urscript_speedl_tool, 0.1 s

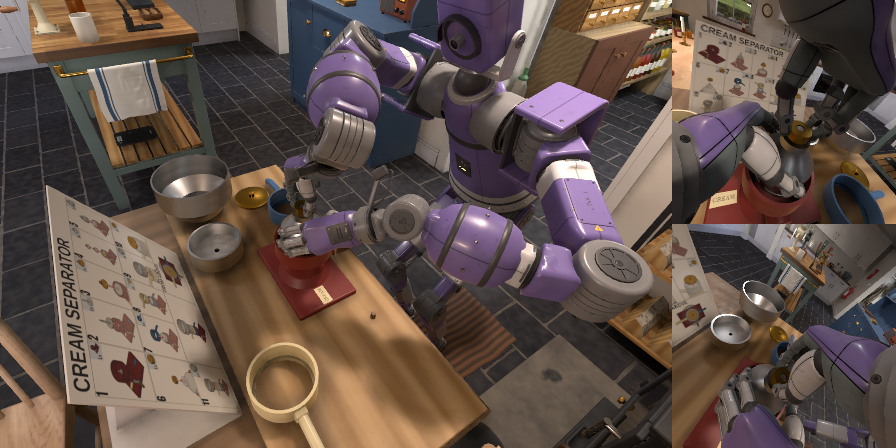R -46 453 527, 0 100 1, -52 -1 85, 22, tips 15 28 124, 23 64 125, 7 66 125, -10 42 57. L -43 506 524, -43 62 66, 84 1 54, 83, tips 15 3 125, 22 -94 126, 4 -96 125, -13 -92 121. Base. Camera 667, 3 69 73, 100 -4 0

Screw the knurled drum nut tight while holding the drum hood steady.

speedl(in_tool([0.008, -0.001, -0.009, -0.04, -0.01, 0.47]), a=5) # right
rq_move(235) # right
set_thumb([-0.012, -0.103, 0.039]) # right
set_index([0.006, 0.054, 0.010]) # right
set_middle([0.000, 0.060, 0.026]) # right
set_ring([0.000, -0.001, 0.017]) # right
speedl(in_tool([0.000, 0.000, 0.000, 0.00, 0.00, 0.00]), a=5) # left
rq_move(75) # left
set_thumb([0.000, 0.000, 0.000]) # left
set_index([0.000, 0.000, 0.000]) # left
set_middle([0.000, 0.000, 0.000]) # left
set_ring([0.000, 0.000, 0.000]) # left
set_base([0.000, 0.000, 0.00])
